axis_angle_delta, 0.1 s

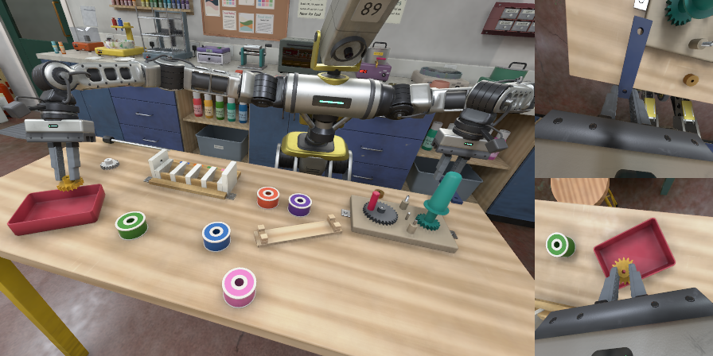R 487 -607 86, 43 10 -90, 23 -97 0, 18. L 299 301 77, 0 0 -100, -14 -99 0, 21. Base. Camera 890 -120 411, -83 -7 -56, -12 99 5

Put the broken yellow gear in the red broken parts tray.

right position: 0.5 0.1 -0.5; gripper: 0.0
left position: 0.0 0.0 0.0; gripper: 0.0
